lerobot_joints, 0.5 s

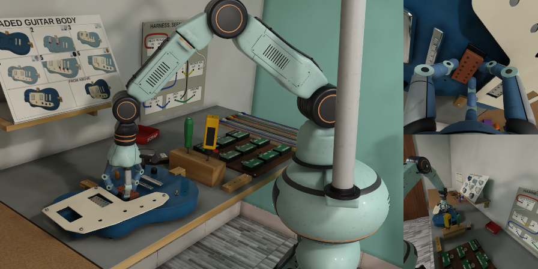R joints -23 42 92 -4 39 -39, 490 215 14, 0 0 -100, 42 91 0, 37, tips 0 -34 146, 19 14 144, -18 14 145. Torso joints 290. Base. Camera 53 1299 626, 19 -92 -34, -97 -23 7
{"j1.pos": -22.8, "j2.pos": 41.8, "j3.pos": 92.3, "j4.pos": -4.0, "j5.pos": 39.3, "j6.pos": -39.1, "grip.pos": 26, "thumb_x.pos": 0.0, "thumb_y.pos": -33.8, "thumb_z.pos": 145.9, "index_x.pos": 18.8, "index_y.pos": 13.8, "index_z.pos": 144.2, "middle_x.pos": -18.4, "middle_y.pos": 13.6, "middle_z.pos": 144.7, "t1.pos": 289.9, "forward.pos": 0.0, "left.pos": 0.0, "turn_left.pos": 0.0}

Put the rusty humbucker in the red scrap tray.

{"j1.pos": -21.3, "j2.pos": 36.3, "j3.pos": 94.2, "j4.pos": -3.5, "j5.pos": 42.5, "j6.pos": -38.9, "grip.pos": 15, "thumb_x.pos": 0.0, "thumb_y.pos": -22.9, "thumb_z.pos": 142.9, "index_x.pos": 15.5, "index_y.pos": 6.0, "index_z.pos": 142.3, "middle_x.pos": -13.5, "middle_y.pos": 5.6, "middle_z.pos": 142.2, "t1.pos": 289.9, "forward.pos": 0.1, "left.pos": 0.0, "turn_left.pos": 0.0}
